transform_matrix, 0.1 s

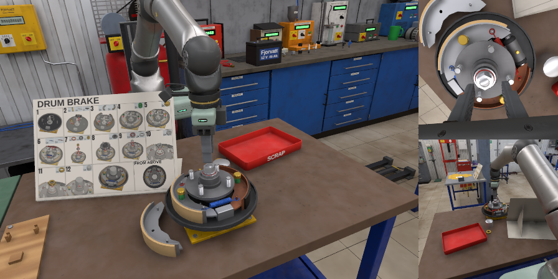R 704 21 174, 0 0 -100, -89 45 0, 38. Camera 1232 -169 487, -84 31 -44, 37 93 -6
matrix: -0.453 -0.891 -0.004 0.704 -0.891 0.453 -0.001 0.021 0.002 0.003 -1.000 0.174; gripper: 0.038

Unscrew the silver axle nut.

matrix: -0.499 -0.866 0.005 0.710 -0.866 0.499 -0.001 0.018 -0.002 -0.004 -1.000 0.169
